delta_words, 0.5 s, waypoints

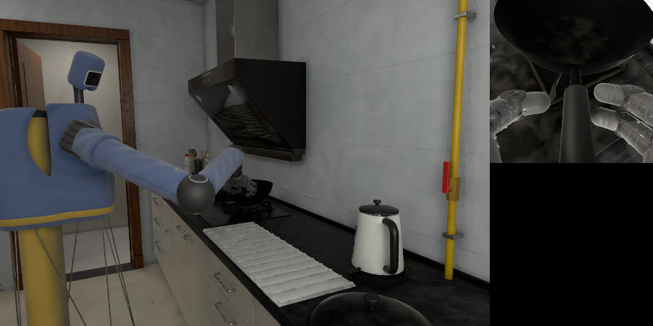R -25 358 1699, 11 63 77, 99 0 -14, 46, tips 0 -35 159, 15 34 160, -15 33 160. Base. Camera 496, 0 12 99, 100 2 0

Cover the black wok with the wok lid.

R up 58 near 1 ccw 7 open 1t500500501i500500500m500500500 B500500500
